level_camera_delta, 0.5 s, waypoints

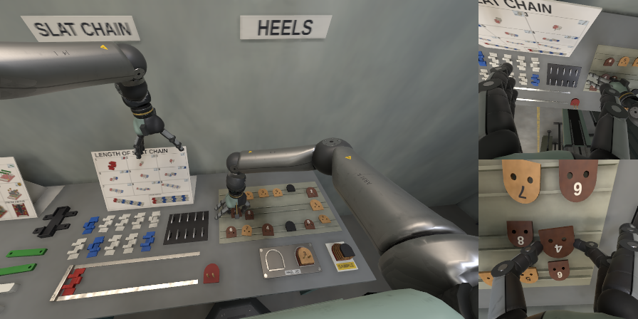R -15 698 373, -2 100 0, -99 -2 -14, 45, tips 0 -32 145, 23 91 138, 0 30 146, -23 91 138. L -300 396 465, 0 100 0, 99 0 14, 126, tips 0 76 145, 23 -74 147, 0 -74 147, -23 -74 147. Base. Camera 1543, 0 69 72, 100 0 0

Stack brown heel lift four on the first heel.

R601477441501499500486t500516496i500490506m500475492r500493504 L500500500500500500500 B501500500
